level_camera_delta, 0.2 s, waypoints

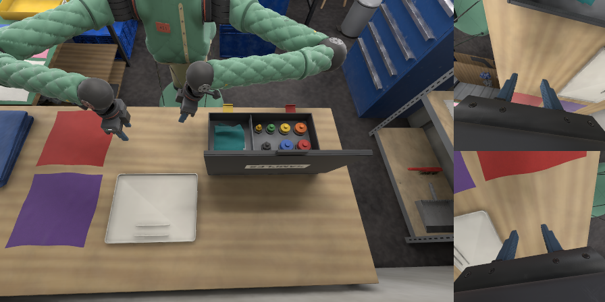R -343 704 400, 2 100 0, -3 0 100, 48. L -138 679 469, -39 92 1, -1 0 -100, 48. Base. Camera 825, 4 91 42, 100 -4 0

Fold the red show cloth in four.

R446502491500500501500 L454501502500501509500 B500500500
